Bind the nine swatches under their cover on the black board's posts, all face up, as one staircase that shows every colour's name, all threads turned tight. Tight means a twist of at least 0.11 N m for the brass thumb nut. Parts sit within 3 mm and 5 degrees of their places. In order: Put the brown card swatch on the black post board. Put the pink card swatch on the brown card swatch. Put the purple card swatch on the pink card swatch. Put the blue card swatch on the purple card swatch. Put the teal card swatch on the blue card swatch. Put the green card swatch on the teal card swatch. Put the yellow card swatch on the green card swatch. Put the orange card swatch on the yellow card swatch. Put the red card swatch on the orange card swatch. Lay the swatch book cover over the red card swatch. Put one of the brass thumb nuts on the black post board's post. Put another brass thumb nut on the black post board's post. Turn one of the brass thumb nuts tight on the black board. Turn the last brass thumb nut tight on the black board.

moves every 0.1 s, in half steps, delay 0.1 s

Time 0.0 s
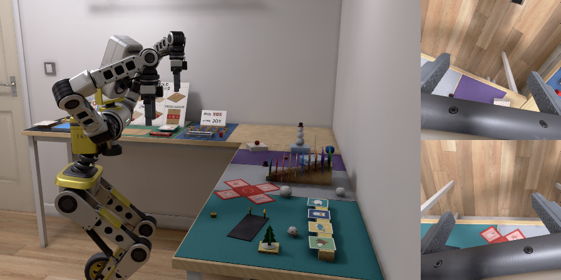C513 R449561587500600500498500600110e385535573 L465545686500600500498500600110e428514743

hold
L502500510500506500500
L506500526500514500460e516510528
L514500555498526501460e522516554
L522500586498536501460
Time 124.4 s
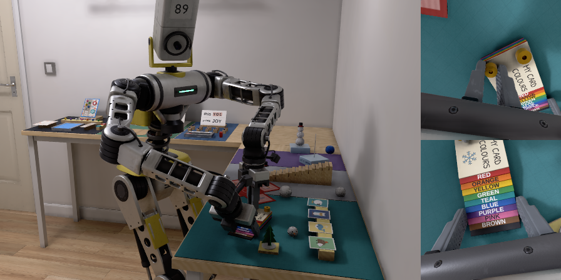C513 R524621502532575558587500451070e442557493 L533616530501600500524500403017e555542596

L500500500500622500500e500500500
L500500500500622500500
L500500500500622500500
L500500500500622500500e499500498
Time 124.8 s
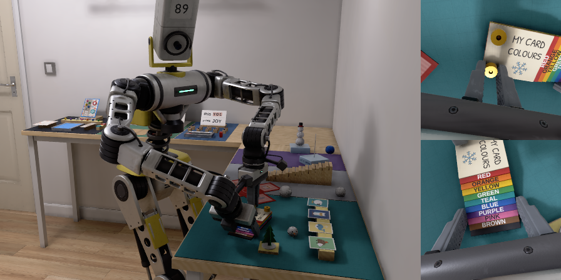C513 R524621502532575558587500451070e442557494 L533616530501600500430500428017e555543596

L500500500501622502500
L500500500500614500500
L500500500500574500500
hold
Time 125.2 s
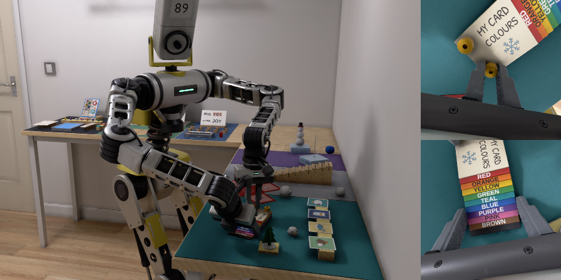C513 R524621502532575558587500451070e442557494 L533616530500600500400500504017e555543596

hold
L500500500500500500500
L500500500500492500510
L500500500500450500500e498494496
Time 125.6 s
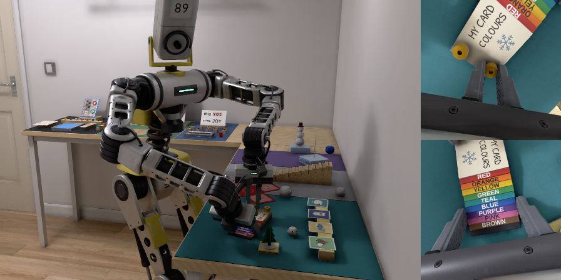C513 R524621502532575558587500451070e442557494 L533616530500600500400500509019e555543596

L500500500500404500500
L500500500500382500500
L500500500500378500500e499494498
L500500500500378500500
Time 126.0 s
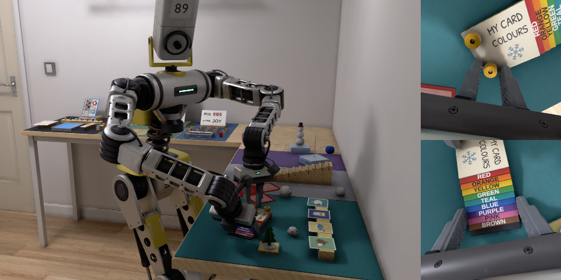C513 R524621502532575558587500451070e442557494 L533616530500600500412500453027e555543596

L500500500500378500500
L500500500500378500500
L500500500500378500500e499494498
L500500500500378500500
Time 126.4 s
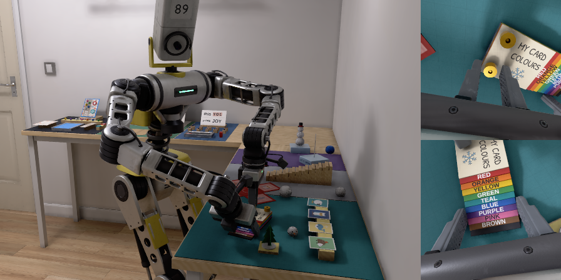C513 R524621502532575558587500451070e442557493 L533616530500600500493500400027e555542596

L500498500500378500500
L500500500500378500500e500500500
L500500500500378500500
L500500500500378500500e500496500
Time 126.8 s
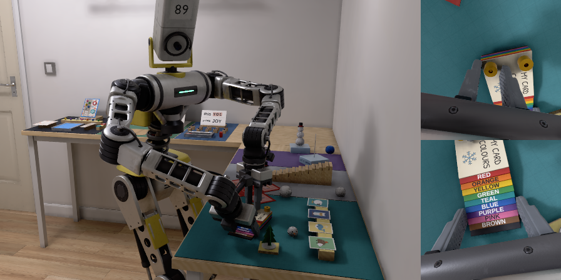C513 R524621502532575558587500451070e442557493 L533616530500600500574500432027e555542596

L500500500500378500500
L500500500500378500500
L500500500500378500500e500496500
L500500500500378500500
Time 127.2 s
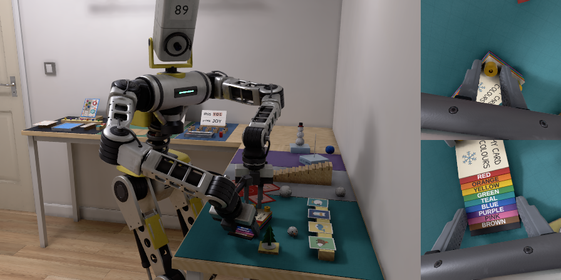C513 R524621502532575558587500451070e441558493 L533616530500600500599500516027e555541596

L500498500500378500500
L500498500500378500500e497492499
L500500500500378500500
L500502500500378500500
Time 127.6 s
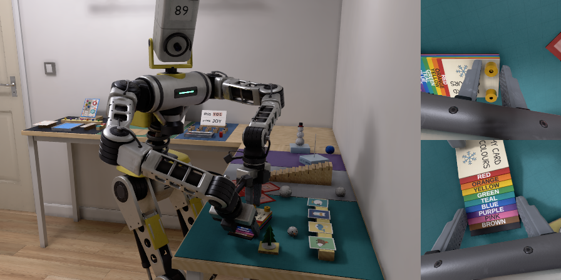C513 R524621502532575558587500451070e442556494 L533616530500600500549500587027e554540595

L498504501500396500481e499500498
L500498500500478500500
L500498500500568500500
L500498500500612500500
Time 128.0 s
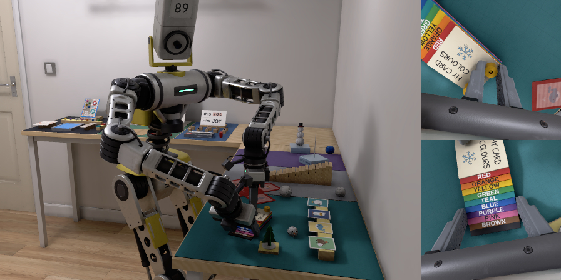C513 R524621502532574558587500451070e442557494 L533616530500600501511499599017e554541595

L500500500500622500500e499498498
L500500500500622500500
L500498500500622500500
L500498500500622500500
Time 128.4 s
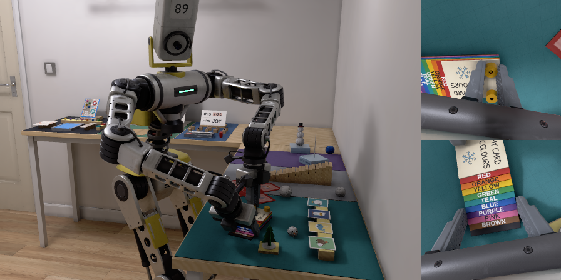C513 R524621502532575558587500451070e442557493 L533616530500600500584499555017e555541596

L500500500500622500500e499496498
L500500500500622500500
L500498500500622500500
L500500500500622500500
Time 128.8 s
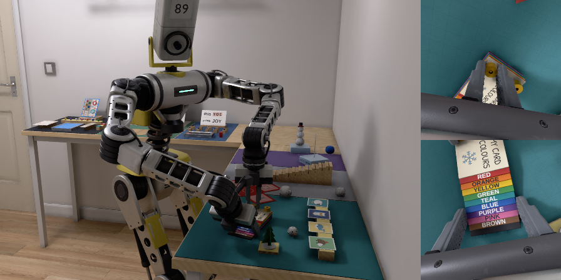C513 R524621502532574558587500451070e442557493 L533616530501600500595499468017e555542596

L500500500500622500500e498498496
L500500500502622499500
L500498500502622499500
L500500500500622500500
